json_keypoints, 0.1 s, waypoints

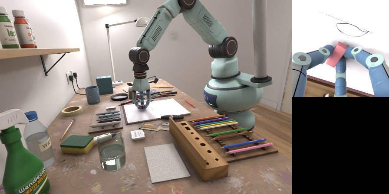R 487 127 34, 1 -9 -100, 17 98 -9, 15, tips 0 -20 150, 12 7 148, -11 7 148. Base. Camera 591 906 328, -15 -94 -30, -98 18 -7
{"arm": {"points": [486.1, 138.1, 153.5, 484.1, 110.1, 35.6, 489.9, 144.4, 32.5], "thumb": [0.0, -19.8, 149.9], "index": [11.6, 7.3, 148.2], "middle": [-10.6, 7.3, 147.7]}, "base": [0.0, 0.0, 0.000]}

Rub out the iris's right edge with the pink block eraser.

{"arm": {"points": [449.5, 143.5, 156.4, 474.4, 116.2, 41.8, 480.9, 135.9, 40.4], "thumb": [0.0, -4.6, 143.9], "index": [4.6, -4.2, 143.0], "middle": [-3.9, -4.1, 142.5]}, "base": [-0.7, 0.3, 0.000]}
